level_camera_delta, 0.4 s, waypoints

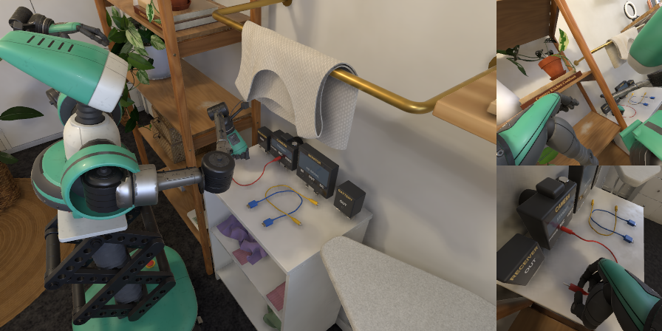R -41 835 1051, 6 90 44, 53 35 -77, 0, tips 18 35 106, 19 55 108, 7 45 63, -10 43 56, -22 42 51. L -537 431 1101, 53 84 -9, -84 51 -20, 96, tips 15 12 123, 21 -106 124, 4 -106 125, -13 -107 122, -28 -104 102. Base. Camera 868, -1 65 76, 100 2 0

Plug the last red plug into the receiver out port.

R503499502500500500499t501505498i501495497m500500500r500501499l500500500 L500500499 B500500500
